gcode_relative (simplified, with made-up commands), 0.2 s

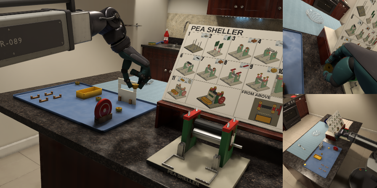R 666 82 156, -1 2 -100, 89 -46 -2, 18, tips 15 32 121, 24 64 123, 6 65 122, -8 28 70, -16 29 62. Base. Camera 88 -548 381, 67 69 -29, 73 -68 7

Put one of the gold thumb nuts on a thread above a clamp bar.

G91 G1 X-2.4 Y-47.5 Z5.8 A-0.1 B-0.5 C-3.7 S2.7
